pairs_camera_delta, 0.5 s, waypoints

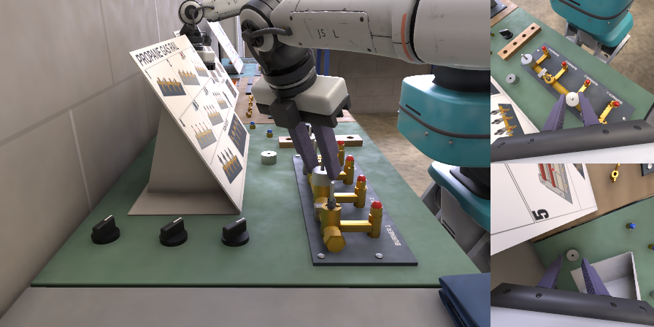R -150 -141 1062, -3 96 28, 85 18 -50, 47. L 124 5 615, 36 68 64, 72 23 -66, 31. Base. Camera 316, -3 -93 -37

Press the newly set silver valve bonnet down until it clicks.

R: position x=+0 y=+0 z=+0 | L: position x=+0 y=-3 z=-1 rotation rx=-0.1 ry=-0.1 rz=+0.2 grip=+15 | base forward=+0 left=+0 turn_left=+0.0
